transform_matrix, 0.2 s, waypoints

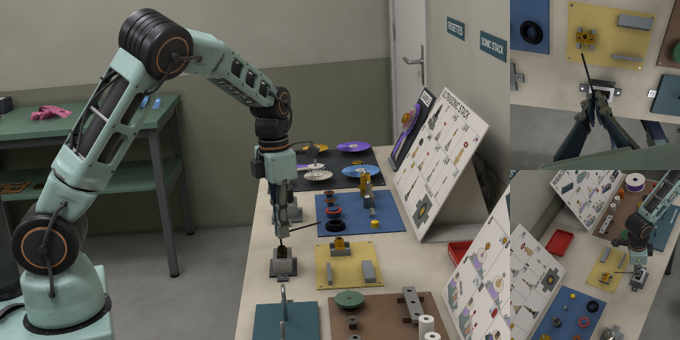R 482 186 85, 0 1 -100, 6 -100 -1, 3. Base. Camera 131 -1048 646, 23 92 -31, 96 -27 -10
matrix: 0.998 0.062 0.000 0.482 0.062 -0.998 0.006 0.186 0.000 -0.006 -1.000 0.085; gripper: 0.003
base: 0.000 0.000 0.000

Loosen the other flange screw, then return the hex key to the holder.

matrix: 0.909 -0.417 0.001 0.481 -0.417 -0.909 0.001 0.185 0.000 -0.002 -1.000 0.085; gripper: 0.001
